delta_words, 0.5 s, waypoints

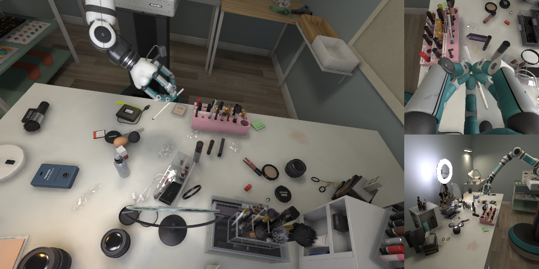R -40 447 489, 77 62 -13, -56 58 -59, 8, tips 0 -12 145, 12 -2 145, 8 10 145, -8 8 145, -10 -4 144. Base. Camera 661, 12 80 59, 99 -14 0

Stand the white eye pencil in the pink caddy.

R right 108 away 28 tipaway 14 cw 10 tipright 34 close 8t500504498i491501495m495494496r506495496l505502497 B500500500
